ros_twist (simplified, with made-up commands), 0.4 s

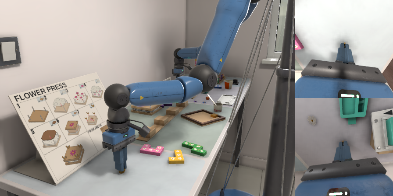R 555 -497 25, 0 0 -100, -3 100 0, 2. L 341 609 24, 0 0 -100, 19 98 0, 2. Base. Camera -58 1202 443, 44 -86 -27, -89 -45 -2

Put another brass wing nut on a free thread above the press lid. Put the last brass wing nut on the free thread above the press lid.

right_twist: {linear: {x: 0.000, y: 0.001, z: 0.066}, angular: {x: 0.00, y: 0.00, z: 0.00}}
right_gripper: {position: 0.000}
left_twist: {linear: {x: -0.002, y: -0.001, z: 0.065}, angular: {x: 0.00, y: 0.00, z: 0.00}}
left_gripper: {position: 0.000}
cmd_vel: {linear: {x: 0.000, y: 0.000}, angular: {z: 0.000}}
